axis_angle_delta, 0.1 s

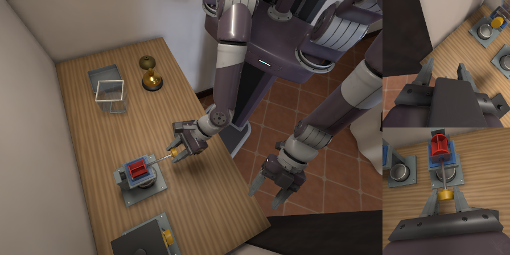R 551 9 137, 60 -29 -75, -43 -90 1, 36. L 500 304 199, 63 11 -77, 17 -99 0, 60. Base. Camera 703 151 757, -39 -23 -89, -62 78 7

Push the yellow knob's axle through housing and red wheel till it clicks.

right position: 1.6 -0.7 0.0; rotation: 0.12 -0.13 0.98 0.3; gripper: 0.0
left position: 0.0 0.0 0.0
